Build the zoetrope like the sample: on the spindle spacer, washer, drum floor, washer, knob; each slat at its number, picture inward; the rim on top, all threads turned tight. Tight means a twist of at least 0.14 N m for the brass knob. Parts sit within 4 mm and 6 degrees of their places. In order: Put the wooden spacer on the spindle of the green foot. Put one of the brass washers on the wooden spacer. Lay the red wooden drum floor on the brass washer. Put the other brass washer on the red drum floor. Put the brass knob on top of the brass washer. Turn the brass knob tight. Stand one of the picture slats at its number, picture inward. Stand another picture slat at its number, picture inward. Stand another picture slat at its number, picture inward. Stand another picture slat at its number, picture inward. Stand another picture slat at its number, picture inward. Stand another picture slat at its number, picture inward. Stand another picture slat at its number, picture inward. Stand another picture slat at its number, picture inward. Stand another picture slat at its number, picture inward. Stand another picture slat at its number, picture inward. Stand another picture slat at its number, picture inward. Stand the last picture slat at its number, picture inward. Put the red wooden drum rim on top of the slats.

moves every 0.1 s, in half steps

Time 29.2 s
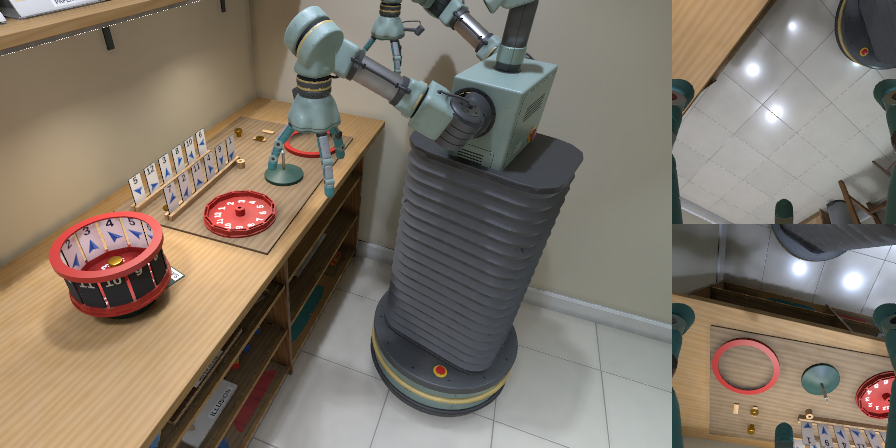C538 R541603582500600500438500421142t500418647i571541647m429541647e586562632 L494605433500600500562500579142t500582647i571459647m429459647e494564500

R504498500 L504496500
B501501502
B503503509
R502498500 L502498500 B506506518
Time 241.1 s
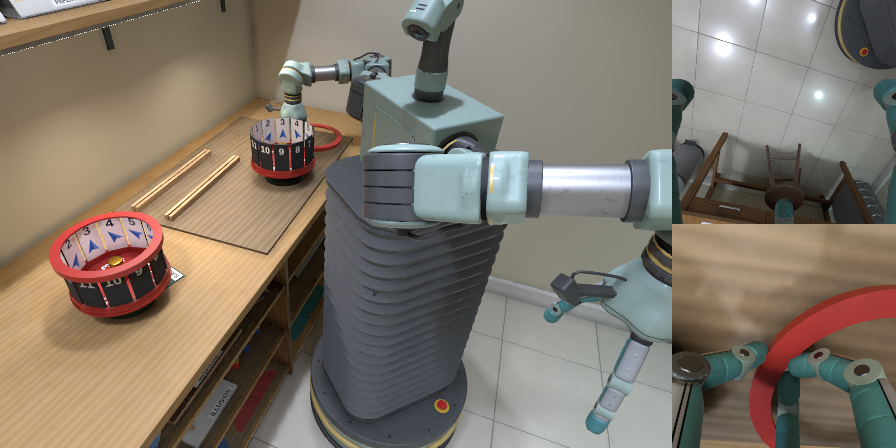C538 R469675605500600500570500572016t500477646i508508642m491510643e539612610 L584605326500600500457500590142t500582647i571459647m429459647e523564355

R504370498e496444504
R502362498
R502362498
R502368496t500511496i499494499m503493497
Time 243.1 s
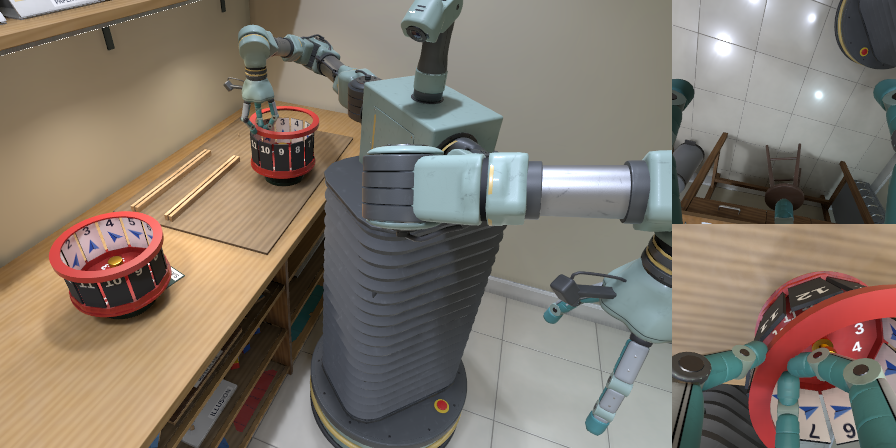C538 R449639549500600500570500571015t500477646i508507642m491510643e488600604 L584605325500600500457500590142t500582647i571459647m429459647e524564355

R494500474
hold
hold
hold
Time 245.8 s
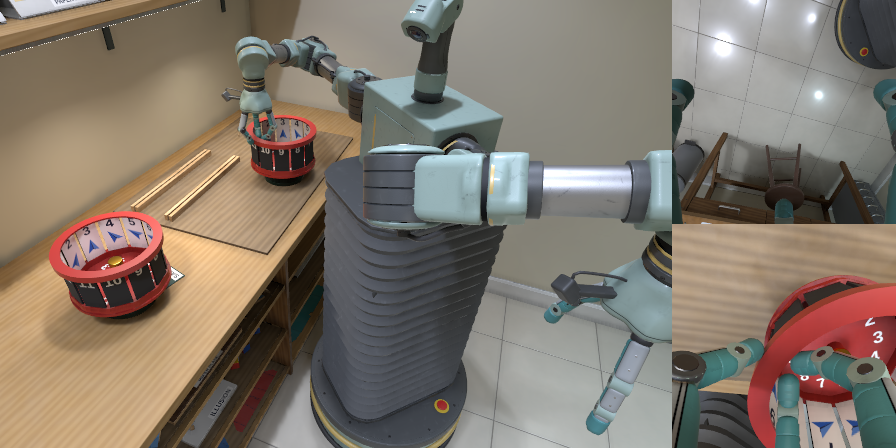C538 R447645546499600501570500572023t500473646i511509642m488511643e486600603 L584605325500600500457500590142t500582647i571459647m429459647e524564355

Rt500494500i516507504m486505503
Rm488504502
Ri507503502m494502502
Rm497501501
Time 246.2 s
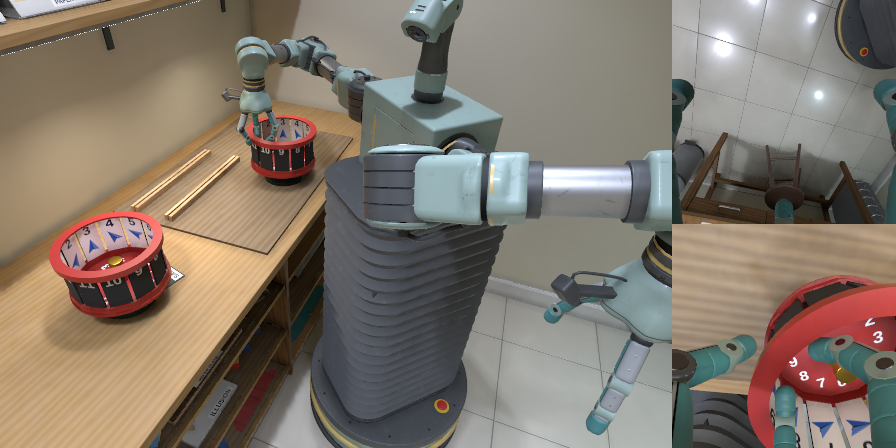C538 R447645546499600501570500572047t500467646i526516646m474516646e486600603 L584605325500600500457500590142t500582647i571459647m429459647e524564355

hold
Rm499500500
Ri501500500
R502496502
R502494502
R502492502
R502486500
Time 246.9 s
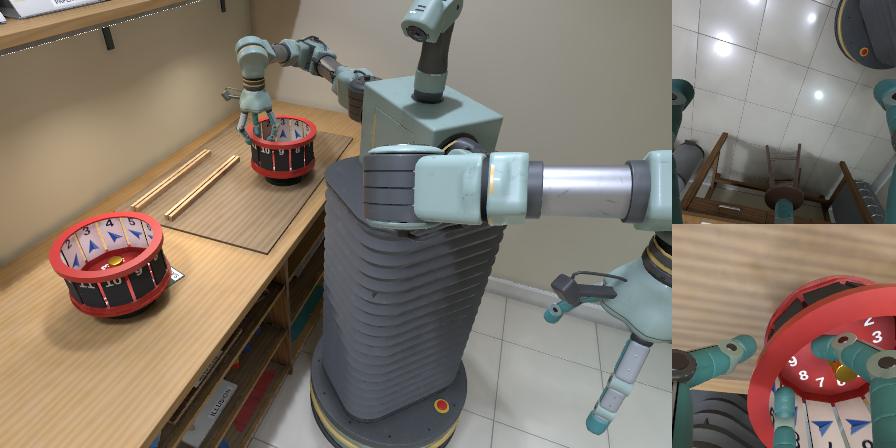C538 R447644546499600501570500572050t500467646i528517647m472517647e486600603 L584605325500600500457500590142t500582647i571459647m429459647e524564355

R502476500
R500460496
R493446491
R477446474
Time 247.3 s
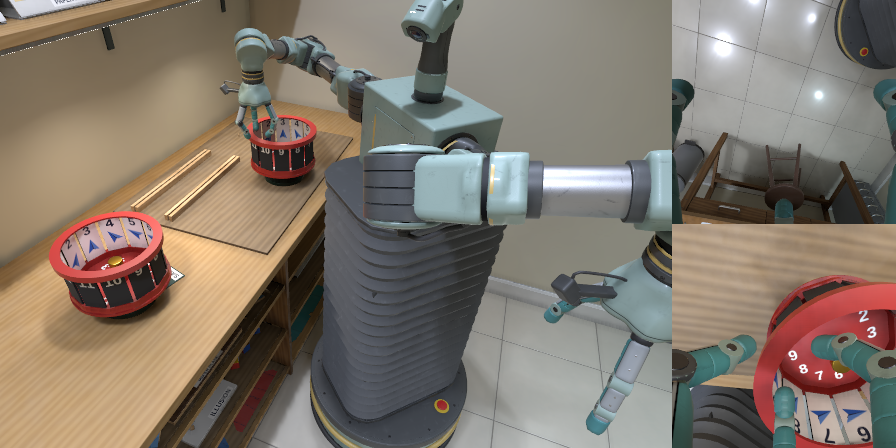C538 R447638545499600501570500572050t500467646i528517647m472517647e484600602 L584605325500600500457500590142t500582647i571459647m429459647e524564355

R462456457
R442470435500500498500
R428480422
R426488421
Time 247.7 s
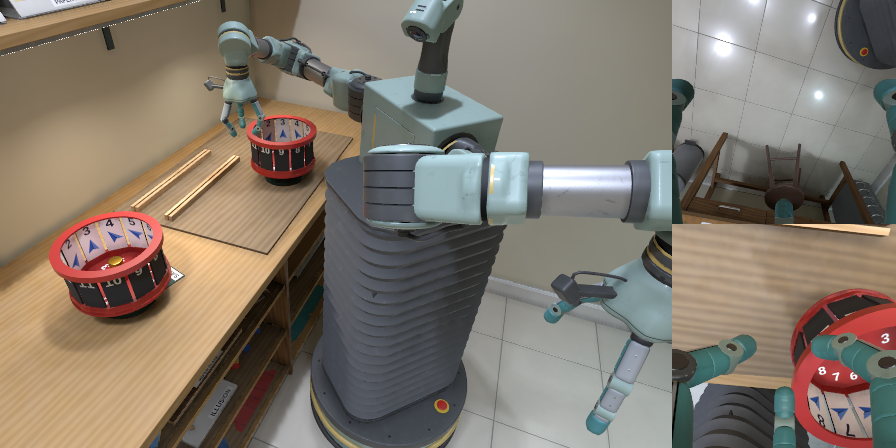C538 R437634535500600501570499572050t500467646i528517647m472517647e471600594 L584605325500600500457500590142t500582647i571459647m429459647e524564355

R433492428
R451494444
R466494463
R482494480
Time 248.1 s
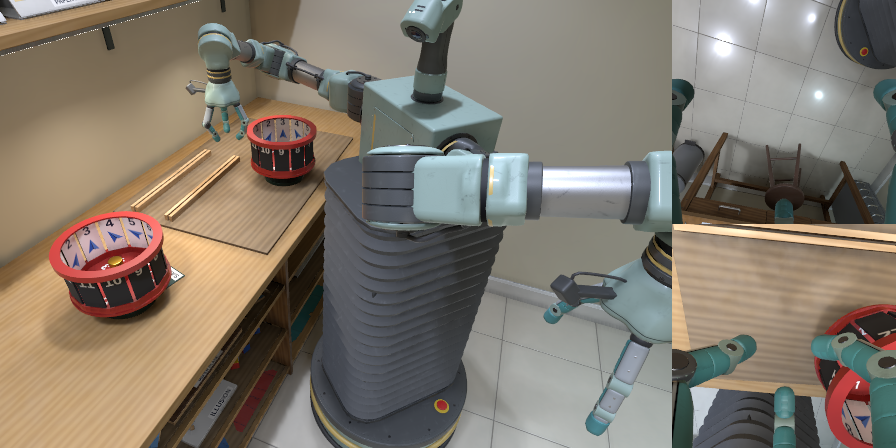C538 R429633527500600501570499571050t500467646i528517647m472517647e460601584 L584605325500600500457500590142t500582647i571459647m429459647e524564355

hold
hold
hold
hold
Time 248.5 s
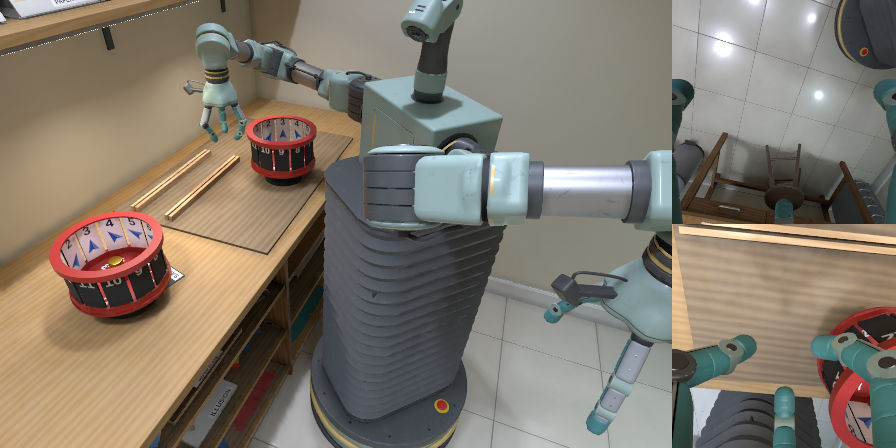C538 R428633526500600501570499571050t500467646i528517647m472517647e459600583 L584605325500600500457500590142t500582647i571459647m429459647e524564355

R502498500
hold
hold
hold
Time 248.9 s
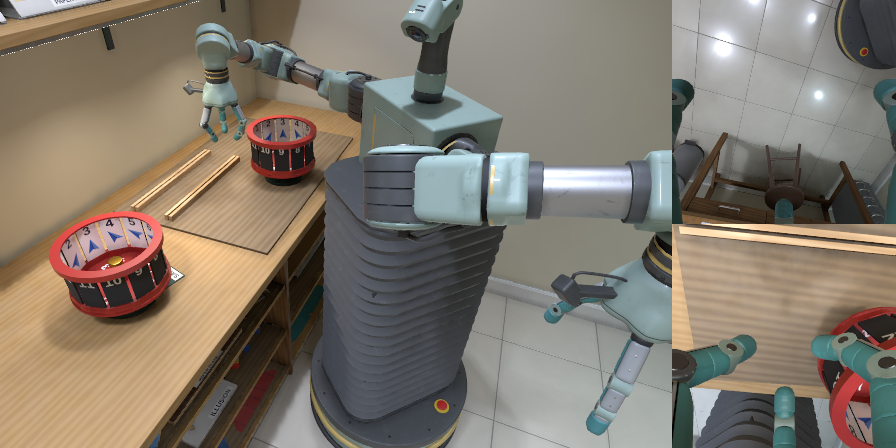C538 R428633526500600501570499571050t500467646i528517647m472517647e459600583 L584605325500600500457500590142t500582647i571459647m429459647e524564355

hold
hold
hold
hold
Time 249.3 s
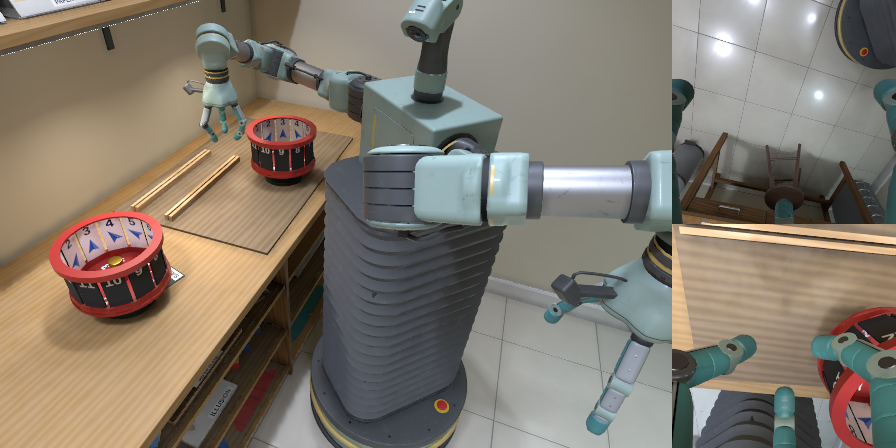C538 R428633526500600501570499571050t500467646i528517647m472517647e459600583 L584605325500600500457500590142t500582647i571459647m429459647e524564355

done
